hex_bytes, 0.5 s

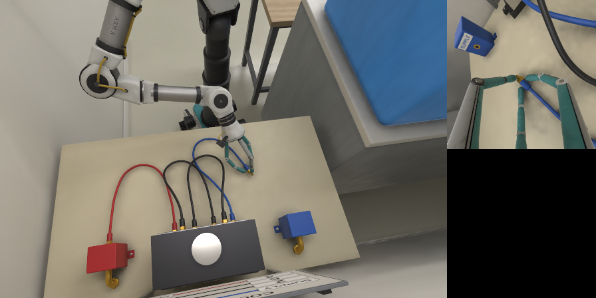R 134 840 290, 42 71 -57, -42 71 57, 25, tips 0 -20 199, 17 8 199, -16 8 199. Base. Camera 1716, 4 91 40, 100 -5 0

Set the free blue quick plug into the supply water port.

800800800800800800E5D80082C8017DD7E78058377DD800800800800
